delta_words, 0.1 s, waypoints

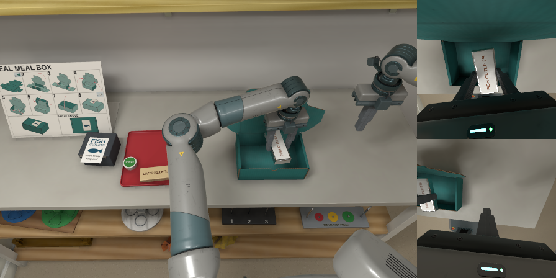R 484 744 614, 0 100 0, 100 0 -1, 0. L 234 846 611, 0 100 0, 99 1 14, 58. Base. Camera 972, -1 80 61, 100 1 0

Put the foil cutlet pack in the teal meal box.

R right 0 tipleft 1 open 1 L right 37 down 7 away 6 cw 6 close 2 B500500500
